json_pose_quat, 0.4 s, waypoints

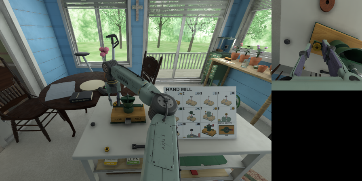R 803 217 125, 0 0 -100, 47 -88 0, 34. Base. Camera 246 11 550, 86 10 -50, 12 -99 0
{"arm": {"position": [0.803, 0.217, 0.125], "rotation": [0.001, -0.970, -0.242, 0.000], "gripper": 0.034}, "base": [0.000, 0.000, 0.000]}

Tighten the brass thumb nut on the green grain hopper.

{"arm": {"position": [0.803, 0.218, 0.125], "gripper": 0.000}}
